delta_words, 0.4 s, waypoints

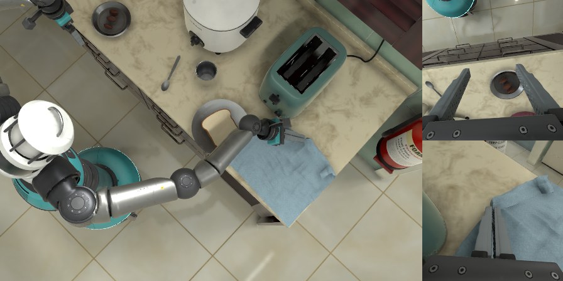R 312 1371 287, 81 59 -5, -4 -3 -100, 2. L -427 1199 587, 0 100 0, -69 0 72, 80. Camera 2188, 1 98 20, 100 -1 0

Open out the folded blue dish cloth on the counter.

R right 2 up 6 away 1 tipaway 0 close 2 L right 0
